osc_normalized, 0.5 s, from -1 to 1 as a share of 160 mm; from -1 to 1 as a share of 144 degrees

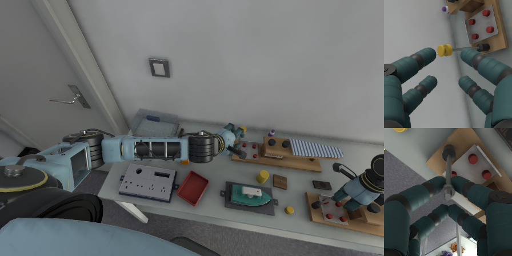R 471 -381 961, -6 -7 -100, 84 -54 -2, 2, tips 18 -9 131, 19 10 131, -19 6 130, -19 -5 130. L 512 20 1055, 74 -36 -57, -59 7 -80, 25, tips 19 21 131, 19 -21 131, -19 -21 131, -19 21 131. Base. Head 23 52. Camera 123 28 1569, 57 24 -79, 39 -92 0

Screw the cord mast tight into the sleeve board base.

[-0.029, 0.114, -0.007, -0.004, 0.000, -0.424, 1.00, 0.000, 0.000, 0.000, 0.000, 0.000, 0.000, 0.000, 0.000, 0.000, 0.000, 0.000, 0.000, 0.000, 0.000, 0.000, 0.000, 0.000, 0.000, 0.54, 0.000, 0.000, 0.000, 0.000, 0.000, 0.000, 0.000, 0.000, 0.000, 0.000, 0.000, 0.000, 0.000, 0.000, 0.000, 0.000, 0.000]
